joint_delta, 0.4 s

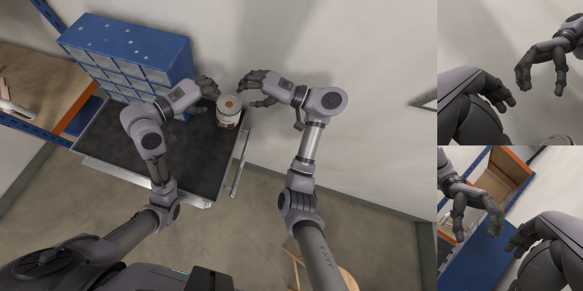R joints 38 0 81 -103 84 120, 558 1 1189, 14 69 -71, 14 70 70, 56, tips 15 12 124, 24 82 126, 5 82 125, -14 82 122, -36 83 110. L joints 15 -4 138 37 -79 -20, 516 116 1188, 55 -45 -71, -55 44 -71, 56, tips 15 -11 125, 24 -82 125, 5 -82 125, -14 -83 122, -35 -82 110. Torso joints 512. Base. Camera 214 13 1599, 35 9 -93, 24 -97 0

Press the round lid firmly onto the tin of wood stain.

R497506518507506516501t500500500i500500500m500500500r500500500l500500500 L498508520504488517499t500500500i500500500m500500500r500500500l500500500 B500500500
